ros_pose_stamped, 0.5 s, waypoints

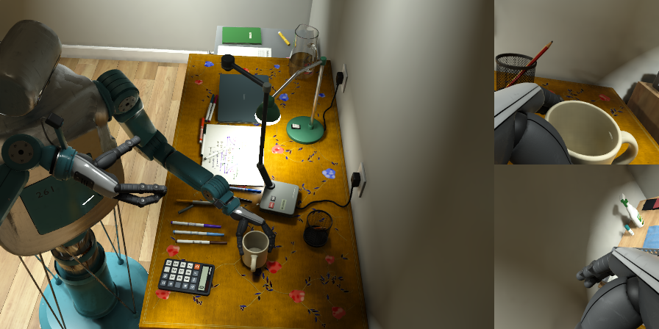R 442 86 1379, 14 97 -17, 92 -19 -34, 96, tips 15 -12 123, 21 106 124, 4 106 125. L 493 369 830, 67 -47 -57, -58 -82 0, 68, tips 14 -6 124, 21 -88 125, 4 -90 125. Camera 1013 -221 2091, -47 48 -74, 69 73 4
right_pose: {position: {x: 0.4420, y: 0.0865, z: 1.3794}, orientation: {x: -0.657, y: -0.393, z: -0.407, w: 0.499}}
right_gripper: {position: 0.0960}
right_thumb: {thumb_x: 0.0150, thumb_y: -0.0120, thumb_z: 0.1231}
right_index: {index_x: 0.0212, index_y: 0.1056, index_z: 0.1243}
right_middle: {middle_x: 0.0040, middle_y: 0.1063, middle_z: 0.1253}
left_pose: {position: {x: 0.4931, y: 0.3691, z: 0.8304}, orientation: {x: 0.845, y: -0.268, z: 0.441, w: 0.140}}
left_gripper: {position: 0.0683}
left_thumb: {thumb_x: 0.0144, thumb_y: -0.0057, thumb_z: 0.1243}
left_index: {index_x: 0.0207, index_y: -0.0877, index_z: 0.1253}
left_middle: {middle_x: 0.0040, middle_y: -0.0903, middle_z: 0.1254}

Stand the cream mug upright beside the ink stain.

right_pose: {position: {x: 0.4420, y: 0.0865, z: 1.3796}, orientation: {x: -0.657, y: -0.392, z: -0.407, w: 0.499}}
left_pose: {position: {x: 0.4902, y: 0.3708, z: 0.8088}, orientation: {x: 0.845, y: -0.268, z: 0.440, w: 0.140}}
left_gripper: {position: 0.0533}
left_thumb: {thumb_x: 0.0183, thumb_y: -0.0397, thumb_z: 0.1193}
left_index: {index_x: 0.0202, index_y: -0.0646, index_z: 0.1232}
left_middle: {middle_x: 0.0043, middle_y: -0.0777, middle_z: 0.1242}
